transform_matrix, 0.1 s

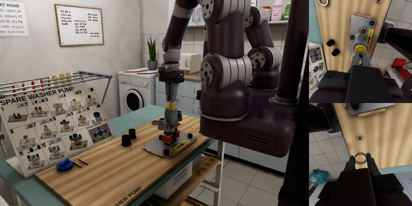R 309 -238 100, -1 0 -100, 100 0 -1, 37. L 363 -5 225, 0 0 -100, -100 0 0, 11. Base. Camera -159 744 482, 61 -74 -29, -77 -63 -1
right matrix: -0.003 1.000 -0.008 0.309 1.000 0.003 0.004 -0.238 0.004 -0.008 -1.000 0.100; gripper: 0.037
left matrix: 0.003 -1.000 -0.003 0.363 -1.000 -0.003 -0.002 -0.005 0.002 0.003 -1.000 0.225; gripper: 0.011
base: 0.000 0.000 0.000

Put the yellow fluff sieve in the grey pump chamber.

right matrix: -0.003 1.000 -0.007 0.308 1.000 0.003 0.004 -0.238 0.004 -0.007 -1.000 0.100; gripper: 0.024
left matrix: 0.003 -1.000 0.000 0.364 -1.000 -0.003 -0.004 -0.005 0.004 0.000 -1.000 0.211; gripper: 0.007
